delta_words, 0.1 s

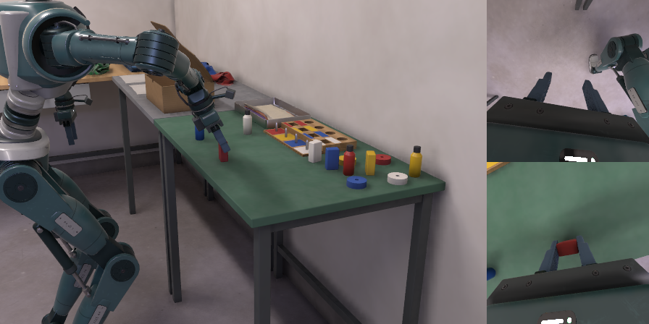R -61 480 1468, 41 91 11, 24 0 -97, 34. L -650 603 1943, 9 100 1, 14 -1 -99, 60. Base. Camera 1305, 0 34 94, 100 1 0

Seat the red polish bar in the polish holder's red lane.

R up 13 tipaway 0 close 5 B500500500
